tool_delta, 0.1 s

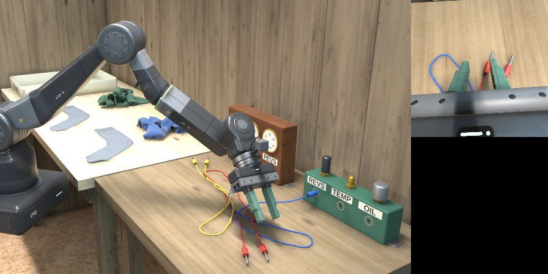R 145 533 953, 30 72 -62, -86 -7 -51, 34. Base. Camera 1474, 0 34 94, 100 0 0

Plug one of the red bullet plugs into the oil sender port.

R499511511489500516500 B500500500
